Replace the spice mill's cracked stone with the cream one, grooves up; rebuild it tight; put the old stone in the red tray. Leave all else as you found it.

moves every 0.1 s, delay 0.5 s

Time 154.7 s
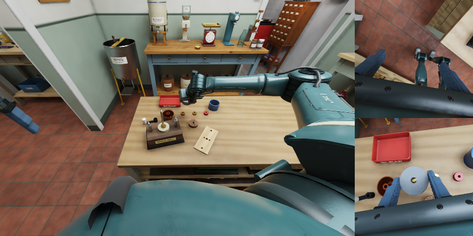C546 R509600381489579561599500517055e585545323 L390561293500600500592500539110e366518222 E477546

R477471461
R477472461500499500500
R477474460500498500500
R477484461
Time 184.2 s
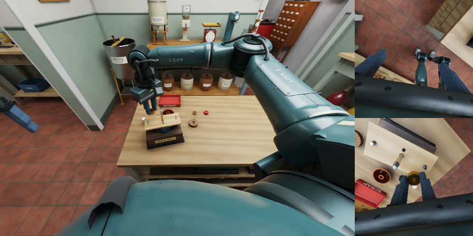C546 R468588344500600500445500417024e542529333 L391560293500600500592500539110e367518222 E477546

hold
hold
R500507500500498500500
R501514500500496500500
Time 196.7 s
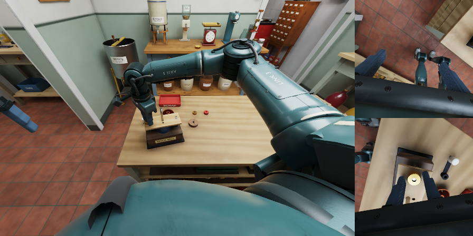C546 R464598340500600500428500570036e538531333 L391560293500600500592500539110e367518222 E477546

R500500500500444500500
R500500500500444500500
R500500500500444500500e500500500
R500500500500451500464
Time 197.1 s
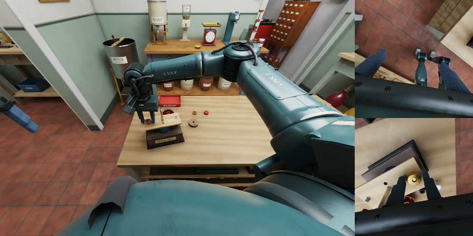C546 R465599340500600500400500493036e538532333 L391560293500600500592500539110e367518222 E477546

R499500500500490500500
R499500500500532500500
R500500500500552500500
R500500500500556500500
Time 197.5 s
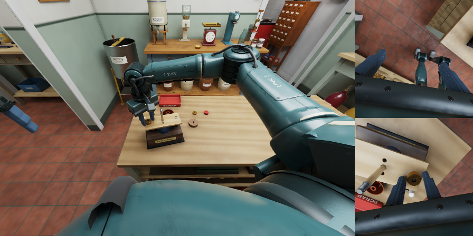C546 R465599340500600500438500422036e538534333 L391560293500600500592500539110e367518222 E477546

R500500500500557500500e500496500
R500500500500557500500
R500500500500556500500
R500500500500556500500
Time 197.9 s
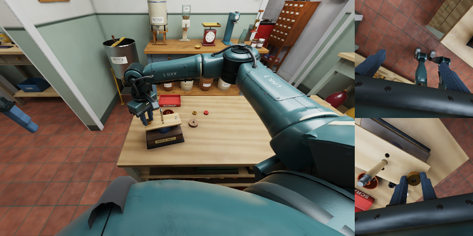C546 R464599340500600500435500424026e538534333 L390560293500600500592500539110e366518222 E477546

R500500500500555500500e499494499
R501500500500556500500
R501500500500556500500
R501500500499557500500
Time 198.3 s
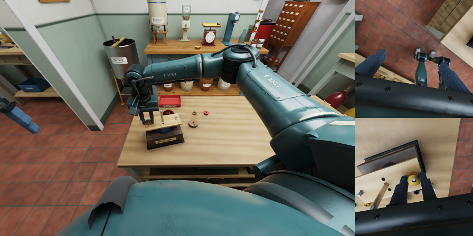C546 R464600340500600500400500497026e538534333 L391561293500600500592500539110e366518222 E477546

R501500500499556500500
R501500500499556500500
R501500500499556499500e498494499
R501500500499556499500
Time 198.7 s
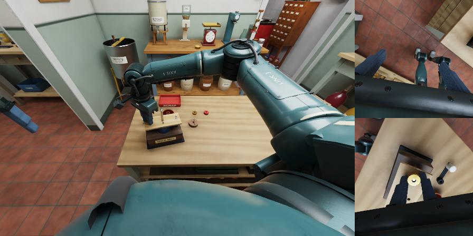C546 R464599340500600500423500564026e538531333 L391560293500600500592500539110e367518222 E477546

R501500500500556500500
R501500500500557500500
R501500499499557500500
R501500499499556500500e499494499
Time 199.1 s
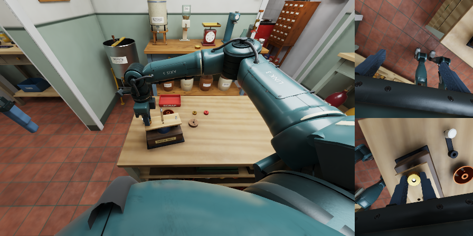C546 R464599340500600500506500600026e538530333 L391560293500600500592500539110e367518222 E477546

R501500499499556500500
R501500499499557500500
R501500499500556500500
R501500499500556500500
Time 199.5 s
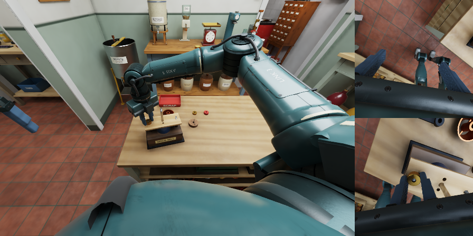C546 R464599340500600500578500562026e537528332 L391560293500600500592500539110e367518222 E477546

R500500499500556500500e498492498
R500500499499556500500
R500500499499556500500
R500500499500552500500
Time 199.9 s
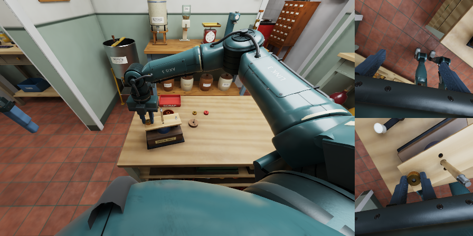C546 R464599340500600500599500484026e537526332 L391560293500600500592500539110e367518222 E477546

R500500500500533500500
R500500500500513500500
hold
hold
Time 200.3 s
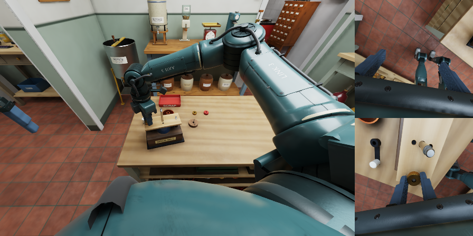C546 R464599340500600500563500422026e536523331 L391560293500600500592500539110e366518222 E477546

R500500500500477500510
R500500500500453500500
R500500500500444500500
R500500500500444500500e501504501
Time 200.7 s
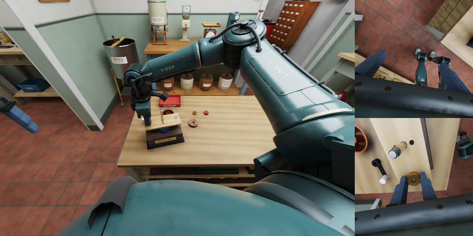C546 R464599340500600500517500401026e535521331 L391560293500600500592500539110e366518222 E477546

R500500500500444500500
R500501500500443500500
R500501500500443500500
R500500500501443500500
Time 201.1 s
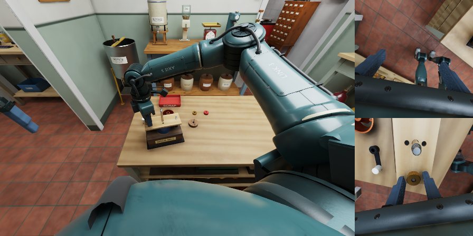C546 R464599340500600500557500418036e536523331 L391560293500600500592500539110e366518222 E477546

R500500500501444500500
R500500500500444500500
R500500500500444500500
R500500500500444500500e501501500
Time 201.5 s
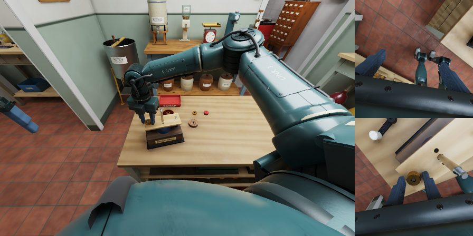C546 R464600340500600500597500477036e536525332 L391560293500600500592500539110e366518222 E477546

R500500500500444500500
R500499500500444500500
R501500500500444500500
R500500500500451500464
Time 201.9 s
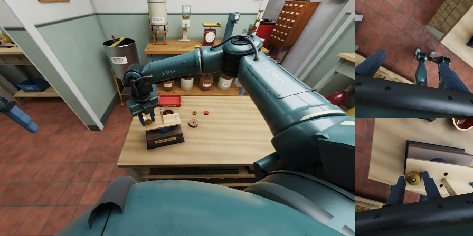C546 R464599340500600500576500565036e537528332 L391560293500600500592500539110e366518222 E477546

R500500500500490500500
R500500500500532500500
R500500500500552500500
R500500500500556500500e499493499
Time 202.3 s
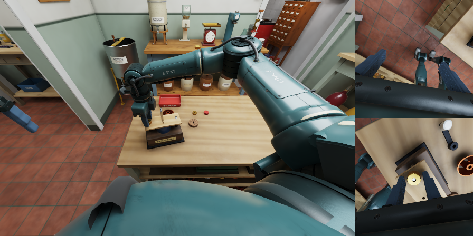C546 R465599340500600500503500600036e537529332 L391560293500600500592500539110e367518222 E477546

R500500500500556500500
R500500500500556500500
R500500500500556500500
R500500500500557500500
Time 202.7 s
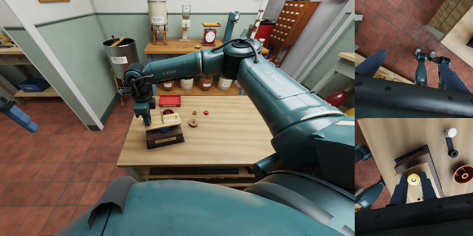C546 R465599340500600500507500600026e538530333 L391560293500600500592500539110e367518222 E477546

R500500500500557500500e499492498
R500501500500555500500
R500501500500556501500
R501501500500556501500
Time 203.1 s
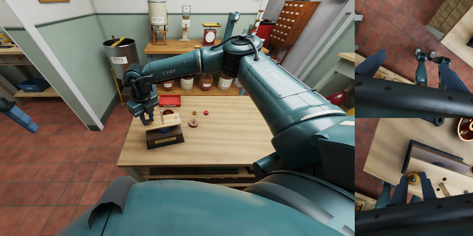C546 R464599340500600500578500563026e537528332 L391560293500600500592500539110e366518222 E477546

R501501500500557500500
R501501500499552500500
R501500500499533500500
R501500500500513500500
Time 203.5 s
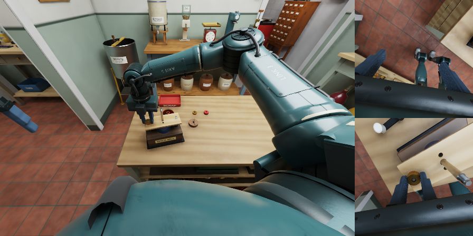C546 R464599340500600500599500484026e536525332 L391560293500600500592500539110e367518222 E477546

hold
hold
R500500500500523500500
R500500500500542500500
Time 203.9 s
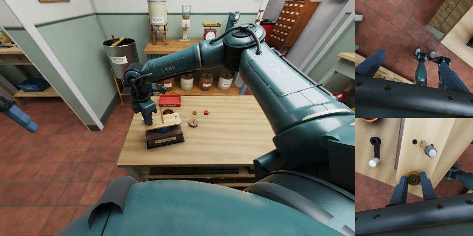C546 R464599340500600500560500420027e536523331 L391560293500600500592500539110e367518222 E477546

R500500500500531500500
R500500500500513500500
hold
hold
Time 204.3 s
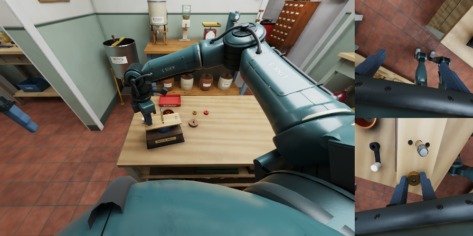C546 R464599340500600500555500417026e536523331 L391560293500600500592500539110e367518222 E477546

R500500500500501500513
hold
hold
hold
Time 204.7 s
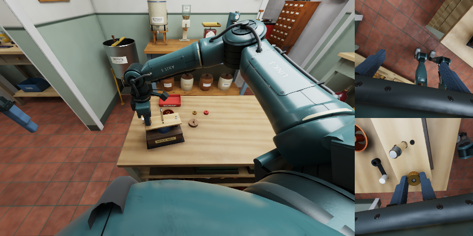C546 R464599340500600500519500402025e535522331 L391560293500600500592500539110e367518222 E477546

hold
hold
R500492500e500494499
R500481500500497500500e502487497
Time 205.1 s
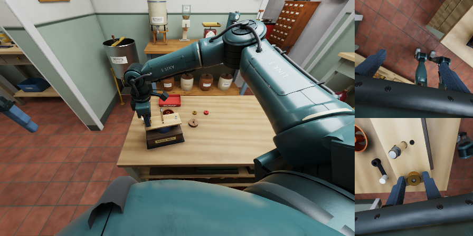C546 R464599340500600500518500402036e535522331 L391560293500600500592500539110e367518222 E477546

R500467500500489500500
R501456500500481500500
R504451503500474500500
R509454507500470500500
R518470515500467499500
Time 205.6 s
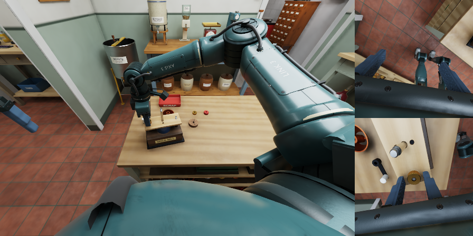C546 R464597340500600500518500402038e535521331 L391560293500600500592500539110e367518222 E477546

R527488522500465499500
R533508527500468500500
R535521528500471500500
R535528528500474500500
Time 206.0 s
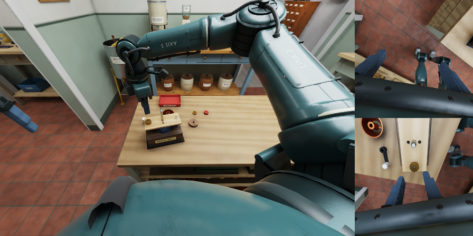C546 R466578341500600500547501412038e538513329 L391560293500600500592500539110e367518222 E477546

R535529528500475500500
R535529528500475500500
R534529528501476500500
R534529528501476500500
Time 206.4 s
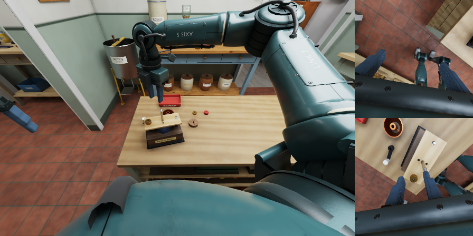C546 R478575350500600500583500444038e548514329 L391560293500600500592500539110e366518222 E477546

R534529528500476499500
R535528528500476499500e514513498
R534528527501475500500e513513498
R534528527501475500500e510516499
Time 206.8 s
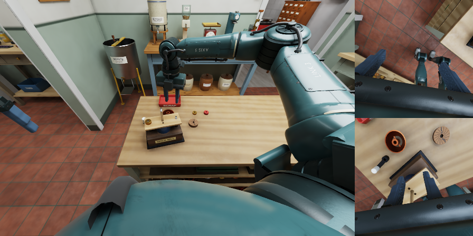C546 R493588362500600499598500478038e559523331 L391560293500600500592500539110e366518222 E477546

R533531527500475500500e506516499
R530533525500475500500
R526533521501476500500
R518527514501481500500
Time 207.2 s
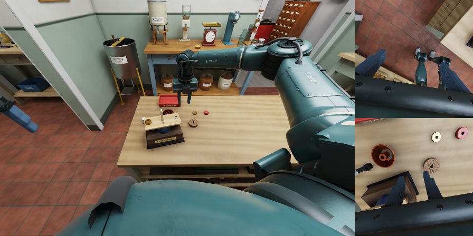C546 R508600374500600500599500513038e566530330 L391560293500600500592500539110e367518222 E477546

R509519507500488500500
R502510503500494500500
R500503501
hold
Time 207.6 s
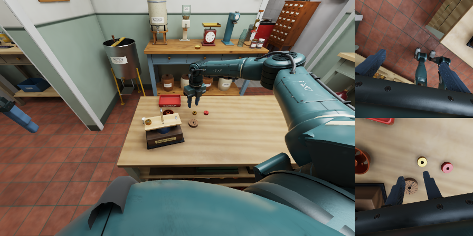C546 R522614384500600499587500549038e569537330 L391560293500600500592500539110e366518222 E477546

hold
R499509500
R499518500
R499522500
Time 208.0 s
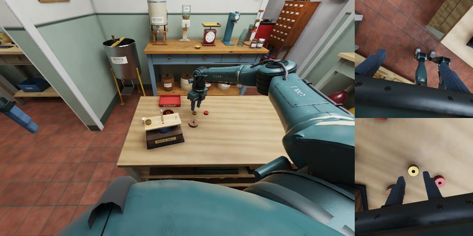C546 R525621387500600500579500562038e568543330 L391560293500600500592500539110e367518222 E477546

R500520500
R500513500
R500506500
hold
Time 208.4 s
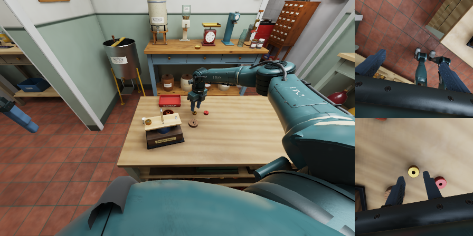C546 R525624387500600500579500561038e568543331 L391560293500600500592500539110e366518222 E477546

hold
R500500500500500500477
hold
hold
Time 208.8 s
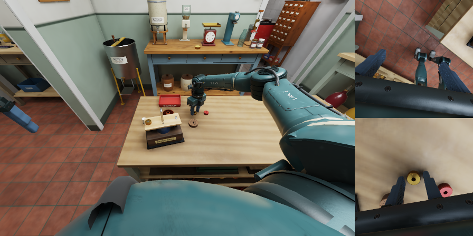C546 R525631387500600500579500561038e565548331 L391560293500600500592500539110e366518222 E477546

hold
hold
hold
hold
hold
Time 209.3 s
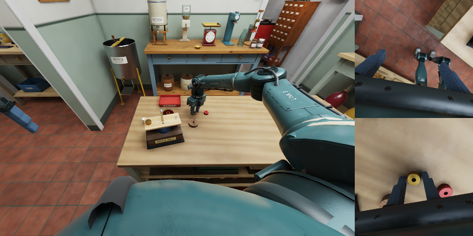C546 R525631387500600500579500561034e565548331 L391560293500600500592500539110e366518222 E477546

R500491500500495500500
R499481499500488500500
R498472498501471500500
R497468495500455500500
R495466492500446500500
R492469489500445500500
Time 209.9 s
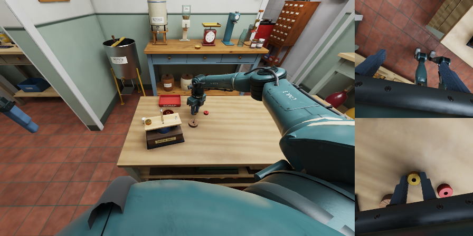C546 R525631387500600500578500562026e565548331 L391560293500600500592500539110e366518222 E477546

R489472485500444500500
R487475482500445499500e505486498
R485477479500446499500e504486498
R483479476500445500500e504488498
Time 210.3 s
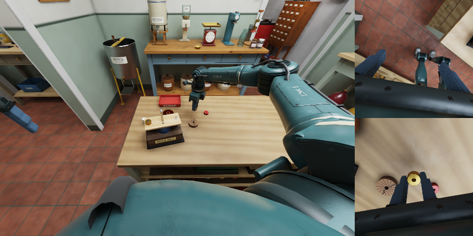C546 R524619386500600500539500592026e569543330 L390560293500600500592500539110e366518222 E477546

R482481474499445500500
R480482472499445500500
R479483471500445500500
R480484472500445500500
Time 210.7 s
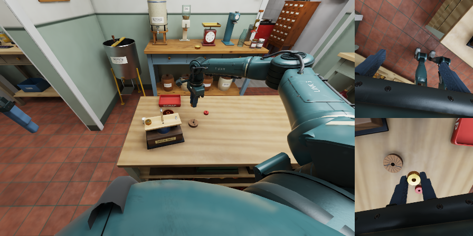C546 R520608380500600500469500595026e572537329 L390560293500600500592500539110e366518222 E477546

R480483472500445500500
R479483471500445500500e494491501
R479483471500445500500e490489502
R480484473500448499500
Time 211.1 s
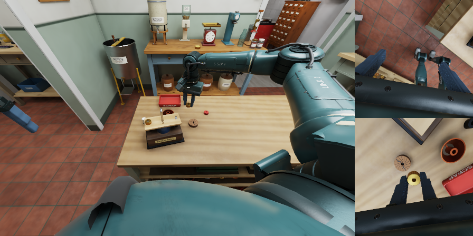C546 R511599368500600500405500532026e574533328 L391560293500600500592500539110e366518222 E477546

R485487478500458500500
R490491485499471500500
R495495493499485500500
hold
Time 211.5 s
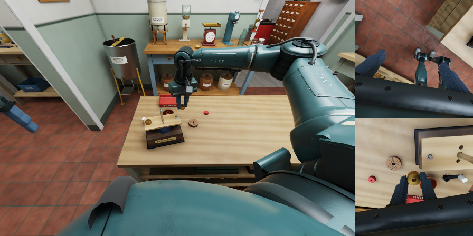C546 R502591355500600501412500452026e572530329 L391560293500600500592500539110e366518222 E477546

hold
hold
R500507500500498500500
R500515499500496500500
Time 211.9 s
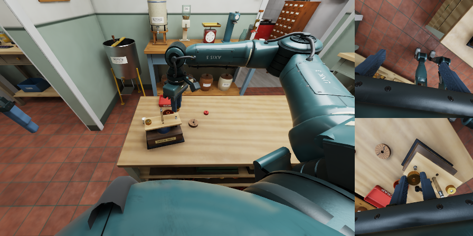C546 R496586347500600500451500413026e569528329 L391560293500600500592500539110e366518222 E477546

R501521499500494500500
R501522499501494500500
R501521499501496500500
R500516499500502500500
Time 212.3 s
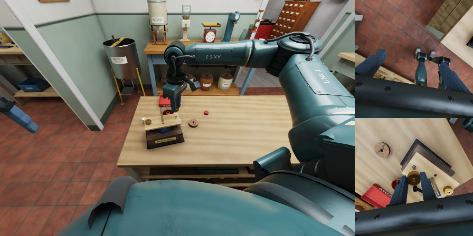C546 R496586347500600500452500412026e568528330 L391560293500600500592500539110e366518222 E477546

R500509500499523500500
R500504500499544500500e499497500
R501501499500554500500
R501501500500556500500
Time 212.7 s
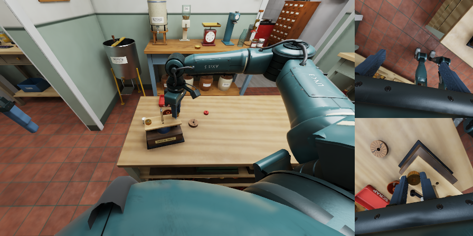C546 R496595347500600500460500408026e568531330 L391560293500600500592500539110e366518222 E477546

R501501500499556500500
R501501500499558500500
R501501500500557500500e499498500
R501501500500556500500
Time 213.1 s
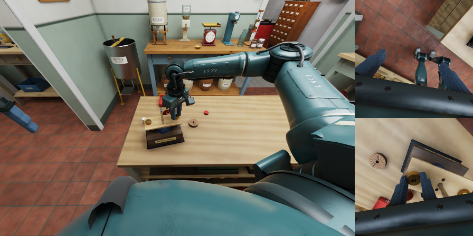C546 R496598347500600500426500433026e568532330 L391560293500600500592500539110e366518222 E477546

R501501500500556500500
R501501500500556500500e500498500
R501501500500557501500
R501501500500557501500
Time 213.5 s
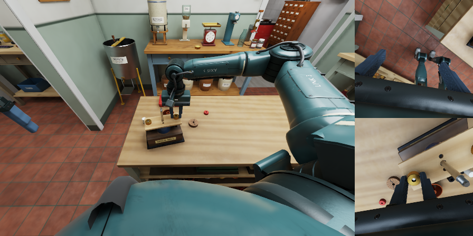C546 R496598347500600500401500511026e568532330 L391560293500600500592500539110e367518222 E477546

R501501500500556500500e501496499
R501501499500556500500
R501501499499556500500
R501501499499557500500
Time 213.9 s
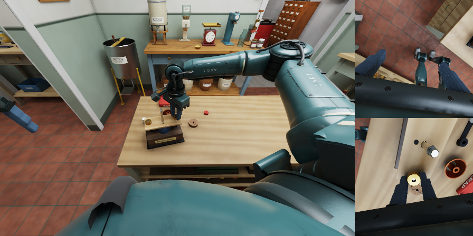C546 R496599347500600500441500580026e567531330 L391560293500600500592500539110e367518222 E477546

R501501499499557500500
R501501499499556500500e499496500
R501501499499557500500
R501501499499556500500
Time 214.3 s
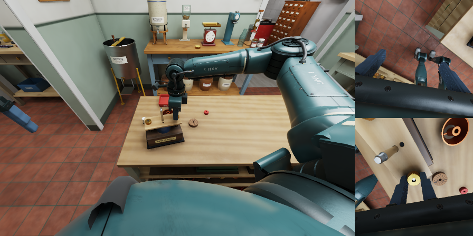C546 R496598347500600501519500598026e568530330 L391560293500600500592500539110e367518222 E477546

R501501499499556500500
R501501499499557500500
R501501499499556500500e501495499
R501501499499557501500
